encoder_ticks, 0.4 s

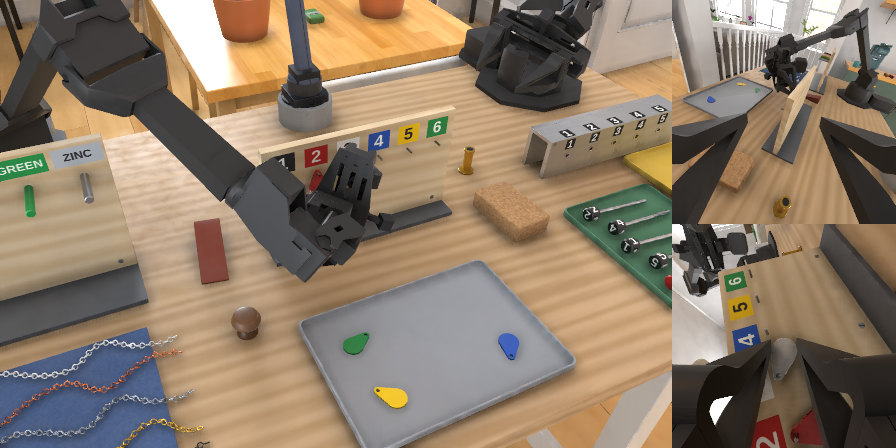R joints 33 46 73 74 98 159, 347 -54 110, -73 66 -17, 0 -26 -97, 23. L joints 30 -16 145 110 43 59, 301 181 185, 30 -91 -28, -92 -35 16, 66. Camera 906 -350 558, -70 32 -64, 41 91 1
2423,2574,2879,2886,3164,3859,23,2387,1868,3699,3297,2539,2716,66

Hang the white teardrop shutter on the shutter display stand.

2423,2570,2890,2892,3159,3849,20,2387,1868,3699,3297,2539,2716,66
